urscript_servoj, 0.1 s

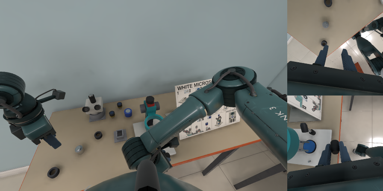R joints 88 2 -118 118 -107 100 0, 300 -77 130, 29 -48 -83, -86 -51 0, 23. L joints 102 82 -101 138 -89 90 15, 298 301 248, 0 1 -100, -65 -76 0, 38. Torso joints 455. Base. Camera 113 2 611, 75 2 -66, 2 -100 0
servoj([1.5277, 0.0355, -2.0654, 2.0565, -1.8654, 1.7534, -0.0073]) # right
rq_move(203) # right
servoj([1.7744, 1.4384, -1.7589, 2.4020, -1.5448, 1.5674, 0.2532]) # left
rq_move(168) # left
set_torso([0.455])
set_base([0.000, 0.000, 0.0000])

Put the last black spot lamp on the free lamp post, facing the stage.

servoj([1.5482, -0.0768, -2.0449, 1.8919, -1.7634, 1.7193, -0.0042]) # right
rq_move(255) # right
servoj([1.7738, 1.4385, -1.7592, 2.4016, -1.5457, 1.5662, 0.2527]) # left
set_base([0.000, 0.000, -0.0001])
